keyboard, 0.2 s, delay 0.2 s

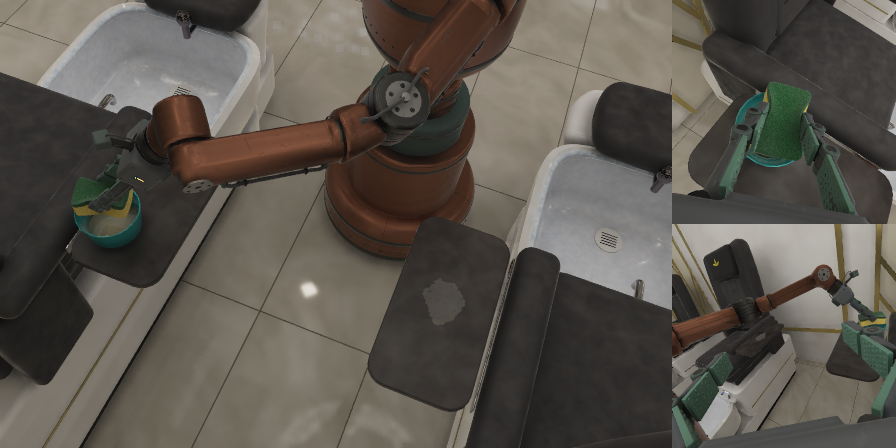R -141 718 1123, 23 15 -96, -97 3 -23, 138. L -367 947 637, -65 76 4, 4 -1 100, 44. Camera 1056, 4 85 52, 100 -5 0

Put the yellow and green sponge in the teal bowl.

L> d1 f18 s1 x1
